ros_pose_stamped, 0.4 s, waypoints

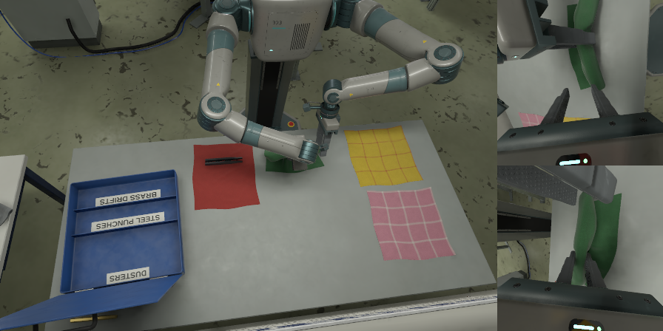R 506 -20 924, -46 0 -89, 89 0 -46, 24. L 520 97 978, 33 -1 -95, -94 1 -33, 55. Base. Camera 1103 -310 2045, -45 9 -89, 12 99 4
right_pose: {position: {x: 0.5061, y: -0.0198, z: 0.9243}, orientation: {x: -0.687, y: -0.686, z: 0.169, w: 0.169}}
right_gripper: {position: 0.0238}
left_pose: {position: {x: 0.5204, y: 0.0972, z: 0.9779}, orientation: {x: -0.694, y: 0.701, z: -0.119, w: 0.116}}
left_gripper: {position: 0.0547}
base: {forward: 0.0000, left: 0.0000, turn_left: 0.000}

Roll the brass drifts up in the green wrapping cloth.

right_pose: {position: {x: 0.5051, y: -0.0187, z: 0.9266}, orientation: {x: -0.653, y: -0.651, z: 0.274, w: 0.273}}
right_gripper: {position: 0.0156}
left_pose: {position: {x: 0.4934, y: 0.0517, z: 0.9655}, orientation: {x: -0.666, y: 0.674, z: -0.226, w: 0.225}}
left_gripper: {position: 0.0577}
base: {forward: 0.0000, left: -0.0001, turn_left: 0.000}
